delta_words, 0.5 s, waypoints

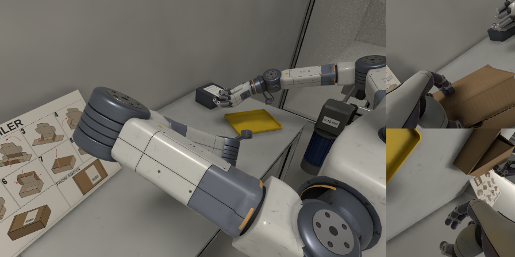R 144 527 996, -76 24 60, -49 40 -78, 31, tips 15 24 124, 24 70 125, 6 70 125, -10 40 66, -21 39 59. L 53 572 668, -2 93 36, 59 30 -75, 53, tips 15 -12 124, 23 -78 125, 6 -83 125, -10 -40 64, -21 -39 57. Base. Camera 675, 4 57 82, 100 -7 0

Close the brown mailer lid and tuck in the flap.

R right 23 down 29 away 29 tipaway 17 ccw 5 tipright 13 open 1t500499500i500501500m500501500r500500500l501500499 L right 21 down 13 near 21 tipright 1 close 1t500501500i500496500m500501500r500500502l500500502 B500500500
